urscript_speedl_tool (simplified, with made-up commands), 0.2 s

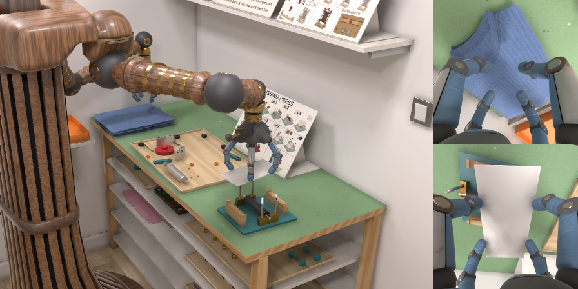R 131 865 1773, 0 100 0, 10 0 100, 119, tips 0 -69 179, 71 6 179, 6 69 179, -69 -6 179. L -340 892 2619, 0 100 0, 63 0 -78, 70, tips 0 45 179, 45 0 179, 0 -45 179, -45 0 179. Base. Camera 1030, 0 40 92, 100 -1 0

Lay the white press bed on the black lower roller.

right: speedl(in_tool([-0.068, -0.141, 0.010, 0.00, 0.01, 0.46]), a=5)
right: rq_move(120)
right: set_thumb([0.000, 0.000, 0.000])
right: set_index([0.000, 0.000, 0.000])
right: set_middle([0.000, 0.000, 0.000])
right: set_ring([0.000, 0.000, 0.000])
left: speedl(in_tool([0.000, 0.000, 0.000, 0.01, 0.00, 0.00]), a=5)
left: rq_move(164)
left: set_thumb([0.000, 0.000, 0.000])
left: set_index([0.000, 0.000, 0.000])
left: set_middle([0.000, 0.000, 0.000])
left: set_ring([0.000, 0.000, 0.000])
set_base([0.000, 0.000, 0.00])
